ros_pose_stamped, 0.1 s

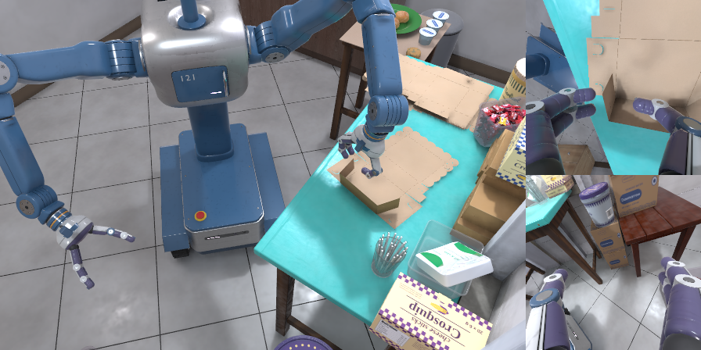R 589 -300 678, 59 65 -48, 63 -74 -24, 126, tips 0 -75 146, 12 74 147, -12 74 147. L 466 387 769, -18 -10 -98, 87 45 -21, 46, tips 0 34 130, 12 -30 131, -12 -30 131. Camera 1124 27 1618, -61 9 -78, 17 98 -2
right_pose: {position: {x: 0.5894, y: -0.3000, z: 0.6776}, orientation: {x: -0.826, y: -0.238, z: -0.435, w: 0.268}}
right_gripper: {position: 0.1261}
right_thumb: {thumb_x: 0.0000, thumb_y: -0.0749, thumb_z: 0.1456}
right_index: {index_x: 0.0115, index_y: 0.0736, index_z: 0.1467}
right_middle: {middle_x: -0.0115, middle_y: 0.0736, middle_z: 0.1467}
left_pose: {position: {x: 0.4665, y: 0.3866, z: 0.7693}, orientation: {x: -0.515, y: -0.851, z: 0.089, w: 0.053}}
left_gripper: {position: 0.0463}
left_thumb: {thumb_x: 0.0000, thumb_y: 0.0336, thumb_z: 0.1299}
left_index: {index_x: 0.0115, index_y: -0.0297, index_z: 0.1306}
left_middle: {middle_x: -0.0115, middle_y: -0.0301, middle_z: 0.1308}

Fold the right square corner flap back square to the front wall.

right_pose: {position: {x: 0.5897, y: -0.2999, z: 0.6772}, orientation: {x: -0.825, y: -0.239, z: -0.435, w: 0.268}}
left_pose: {position: {x: 0.5018, y: 0.4063, z: 0.7879}, orientation: {x: -0.518, y: -0.854, z: 0.036, w: 0.021}}
left_gripper: {position: 0.0510}
left_thumb: {thumb_x: 0.0000, thumb_y: 0.0348, thumb_z: 0.1312}
left_index: {index_x: 0.0115, index_y: -0.0336, index_z: 0.1326}
left_middle: {middle_x: -0.0115, middle_y: -0.0334, middle_z: 0.1328}
